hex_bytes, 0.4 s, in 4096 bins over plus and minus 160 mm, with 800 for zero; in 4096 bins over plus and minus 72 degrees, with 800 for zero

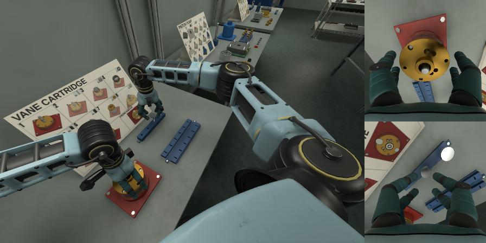R -139 473 450, 0 100 0, 96 0 28, 28, tips 18 -22 131, 19 22 131, -19 22 131, -19 -22 131. L -178 475 165, -1 100 1, -74 -1 67, 111, tips 19 64 131, 19 -64 131, -19 -65 131, -19 63 131. Base. Camera 571, 0 76 65, 100 0 0

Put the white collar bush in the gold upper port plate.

800800800800800800BEB8008008008008008008008008008008008007FF8016BF8057FB80005E80080080080080080080080D7FF8007F1801800800800
